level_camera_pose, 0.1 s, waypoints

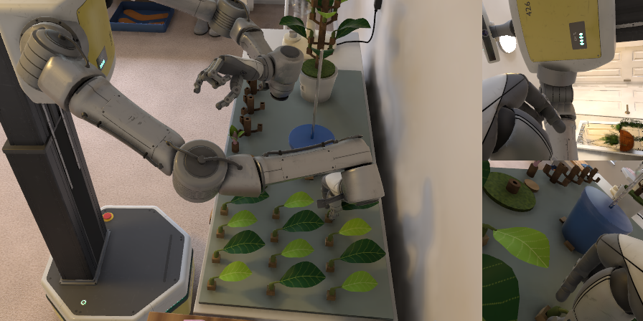R 211 949 824, 1 100 3, -18 -3 98, 9, tips 16 33 134, 17 69 135, 7 47 80, -11 44 71. L -85 695 964, -50 27 -82, 78 55 -30, 29, tips 13 -19 134, 16 -82 135, 7 -47 81, -11 -43 71. Base. Camera 998, -1 68 73, 100 1 0
R553737456501600503482497598009t500500500i500500500m500500500r500500500 L479674491450527418578555470029t500500500i500500500m500500500r500500500 B500500500

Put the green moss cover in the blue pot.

R553738456502600502483498599013t499497501i499503500 L479674491450526417578556471028m500500499r500501500 B500499500
